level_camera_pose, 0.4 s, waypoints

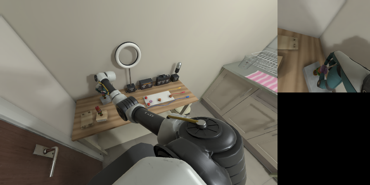R -309 603 536, 0 100 -2, -95 1 30, 18, tips 18 24 106, 17 69 108, 6 44 64, -10 43 56, -22 41 51. Base. Head -36 47. Camera 697, 0 74 67, 100 0 0
R423651384500600498405501530018t500500500i500500500m500500500r500500500l500500500 B500500500 E500500

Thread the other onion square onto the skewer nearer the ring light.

R433639388499600499405500530023t499497500i500504500m500500510r501499507l500498506
